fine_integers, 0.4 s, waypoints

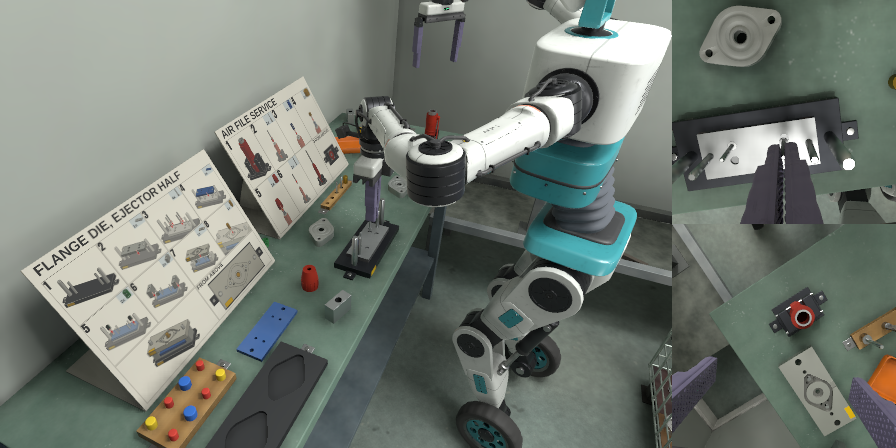R 520 -219 278, 0 0 -100, 47 88 0, 128. L 357 353 80, 0 0 -100, 22 -98 0, 4. Base. Camera -125 1102 706, 50 -63 -59, -79 -62 -1
51980,-21932,27837,-7572,-30486,2,12800,35731,35346,7986,-31199,-3415,50,368,0,0,0

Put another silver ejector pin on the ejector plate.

51986,-21937,27830,-7570,-30486,3,12800,35751,35310,7109,-31208,-3435,19,0,-3,5,2
